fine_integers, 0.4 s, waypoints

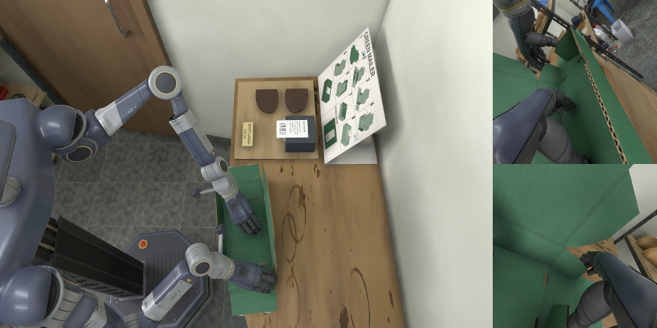R 521 -155 904, 11 -3 -99, 95 -30 12, 96, tips 15 -8 123, 21 115 118, 4 110 123, -12 105 121, -28 103 102. L 519 40 876, 35 2 -94, -16 99 -4, 87, tips 10 7 123, 18 -94 126, 4 -96 125, -12 -97 122, -28 -97 106. Base. Camera 564 -340 2022, -2 46 -89, 99 -11 -8
52143,-15471,90351,24550,17996,1099,9600,1490,-815,12349,2114,11527,11843,435,10996,12335,-1245,10541,12129,-2797,10337,10242,51921,4018,87552,-2350,27701,-178,8702,1045,676,12306,1767,-9409,12559,390,-9642,12508,-1217,-9682,12168,-2803,-9734,10594,0,0,0

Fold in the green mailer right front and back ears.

51164,-14865,89928,23870,19437,771,5596,1635,2490,12608,2045,9155,12719,428,9071,12589,-1248,10160,12179,-2823,10079,10433,52093,4340,85849,-2299,27789,-81,8322,1492,135,12418,2090,-9578,12573,396,-9593,12509,-1221,-9664,12170,-2749,-9743,10583,5,-5,-3
